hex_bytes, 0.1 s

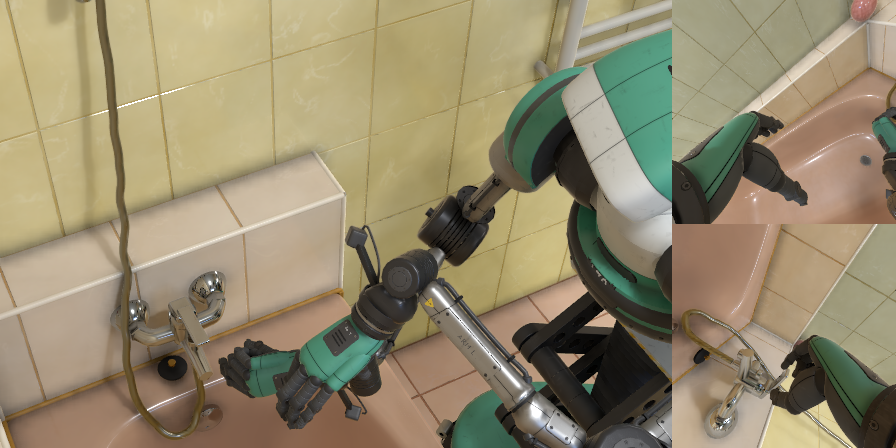R -127 1407 1017, -62 25 74, -76 5 -65, 21, tips 15 21 124, 15 72 125, 6 44 74, -10 40 66, -21 39 60. L 11 1170 794, 0 100 0, 89 0 46, 96, tips 15 12 123, 21 -106 124, 4 -106 125, -13 -107 122, -28 -104 102. Camera 2117, 2 73 68, 100 -2 0

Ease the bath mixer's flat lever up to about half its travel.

81E8587F28B87797FEC7A800800800800800800800800800800800800800800800800800800800800800000800800800800800800800800800800800800800800800
